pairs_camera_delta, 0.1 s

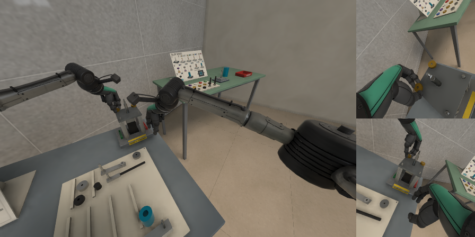R -104 42 495, -13 86 49, -47 -49 74, 35, tips 15 22 124, 24 72 126, 6 71 125, -10 40 66, -21 39 59. L -310 -48 590, 3 82 57, 7 57 -82, 15, tips 18 -31 124, 24 -64 125, 5 -59 125, -10 -43 56, -22 -42 51. Base. Head 6 21. Camera 1208, -3 -82 -57

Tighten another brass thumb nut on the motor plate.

R: position x=+1 y=+0 z=+0 grip=+1 thumb thumb_x=+0 thumb_y=+0 thumb_z=+0 index index_x=+0 index_y=+0 index_z=+0 middle middle_x=+0 middle_y=+1 middle_z=+0 ring ring_x=+0 ring_y=+0 ring_z=+0 little little_x=+1 little_y=+0 little_z=+0 | L: position x=+3 y=-1 z=-1 rotation rx=+0.2 ry=+0.7 rz=+0.6 grip=-15 thumb thumb_x=-3 thumb_y=-24 thumb_z=-9 index index_x=-2 index_y=+13 index_z=-4 middle middle_x=+0 middle_y=+10 middle_z=-5 ring ring_x=+0 ring_y=+0 ring_z=+0 little little_x=+0 little_y=+0 little_z=+0 | base forward=+0 left=+0 turn_left=+0.0
